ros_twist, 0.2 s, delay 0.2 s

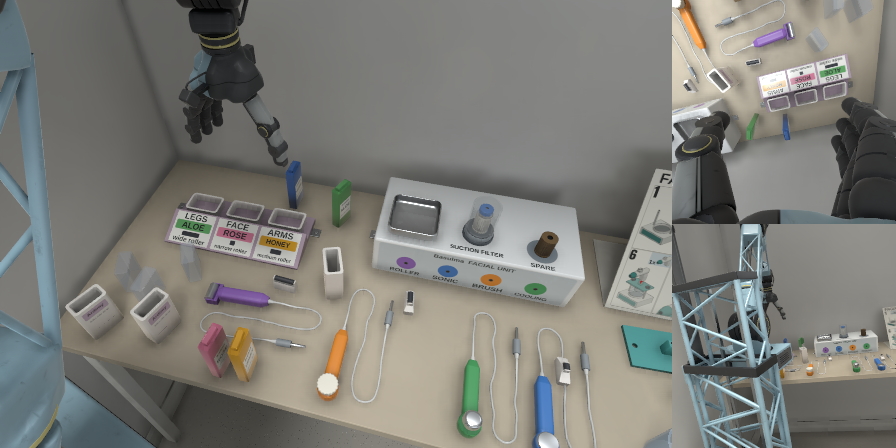R 627 223 323, 0 0 -100, 0 100 0, 149, tips 0 -87 177, 30 85 179, 0 85 179, -30 85 179. Camera 163 -264 831, 56 34 -75, 52 -86 -1

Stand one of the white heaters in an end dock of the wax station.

twist: {linear: {x: -0.092, y: 0.019, z: -0.047}, angular: {x: 0.00, y: 0.00, z: 0.00}}
gripper: {position: 0.121}
thumb: {thumb_x: 0.000, thumb_y: 0.021, thumb_z: 0.000}
index: {index_x: 0.000, index_y: -0.036, index_z: 0.000}
middle: {middle_x: 0.000, middle_y: -0.036, middle_z: 0.000}
ring: {ring_x: 0.000, ring_y: -0.039, ring_z: 0.000}
